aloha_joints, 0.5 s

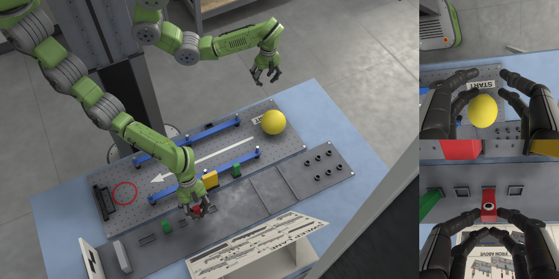R joints -30 32 8 54 143 91 93, 630 66 80, 34 0 -94, 0 100 0, 22, tips 18 -19 147, 18 19 146, -18 7 147, -18 -7 147. L joints 62 -17 54 75 120 148 -40, 257 534 140, 0 0 -100, 14 99 0, 32, tips 18 24 147, 18 -24 146, -18 -24 147, -18 24 146. Torso joints 807. Base. Camera 1096 -37 1325, -49 18 -85, 42 91 -5
[1.087, -0.293, 0.945, 1.314, 2.095, 2.577, -0.700, 0.25, 0.018, 0.024, 0.147, 0.018, -0.024, 0.146, -0.018, -0.024, 0.147, -0.018, 0.024, 0.146, -0.516, 0.557, 0.135, 0.947, 2.496, 1.591, 1.626, 0.18, 0.018, -0.019, 0.147, 0.018, 0.019, 0.146, -0.018, 0.007, 0.147, -0.018, -0.007, 0.147, 0.807, 0.000, 0.000, 0.000]

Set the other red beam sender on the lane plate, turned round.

[1.087, -0.294, 0.945, 1.315, 2.095, 2.577, -0.700, 0.25, 0.018, 0.024, 0.147, 0.018, -0.024, 0.146, -0.018, -0.023, 0.146, -0.018, 0.023, 0.146, -0.517, 0.538, 0.168, 0.980, 2.473, 1.652, 1.589, 0.02, 0.018, 0.005, 0.135, 0.018, -0.014, 0.130, -0.018, -0.023, 0.127, -0.018, 0.023, 0.127, 0.807, 0.000, 0.000, 0.000]
